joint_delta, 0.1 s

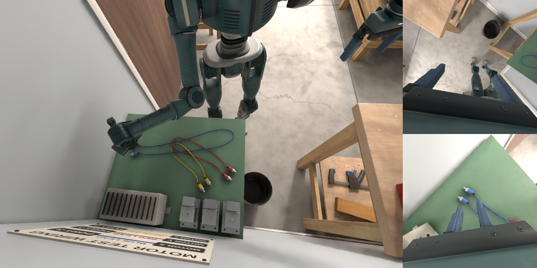R joints 47 3 59 83 -60 -102 69, 365 -565 116, -25 -22 -94, -66 75 0, 30. L joints -24 126 38 115 123 -84 43, 375 283 371, 0 0 -100, 0 -100 0, 110. Torso joints 507. Base. Camera 718 -259 838, -41 0 -91, 22 97 -10

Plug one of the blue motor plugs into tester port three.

R463489495546540519391500 B500500500
